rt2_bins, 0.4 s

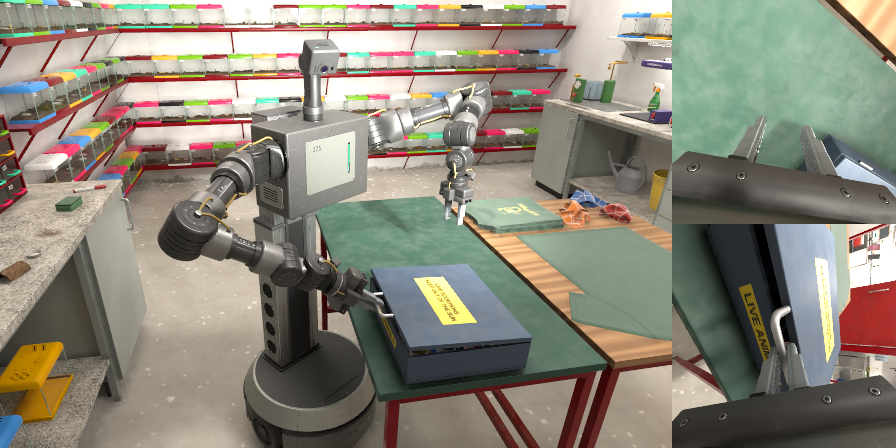R 492 -187 111, 47 67 -57, 32 47 82, 10. L 408 307 177, 1 0 -100, 97 -25 1, 46. Base. Camera 1116 -957 799, -64 64 -42, 71 71 0

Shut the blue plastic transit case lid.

0 128 128 123 128 128 128 239 128 128 128 128 128 128 148 128 128 128
